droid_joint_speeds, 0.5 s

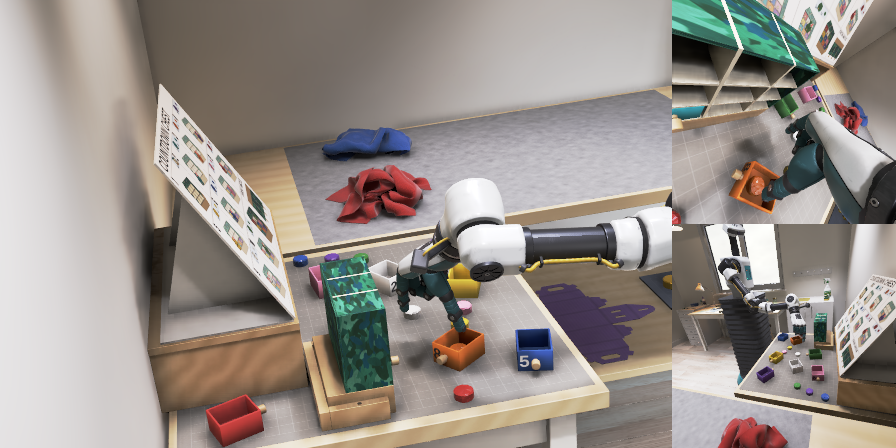R joints 31 7 66 -27 -78 49, 556 -386 63, -11 -8 -99, 60 -80 0, 64, tips 15 -7 124, 15 100 125, 6 43 74, -10 40 66, -21 39 60. Torso joints 399. Base. Camera 808 858 772, -9 -91 -40, -98 15 -11

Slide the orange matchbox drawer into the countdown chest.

[0.15, -0.15, -0.27, -0.34, -0.15, -0.05, 0.44, 0.000, 0.009, 0.000, 0.000, -0.009, 0.000, 0.000, 0.000, 0.000, -0.002, 0.000, 0.000, 0.000, 0.000, 0.000, 0.000, 0.000, 0.000, 0.000]
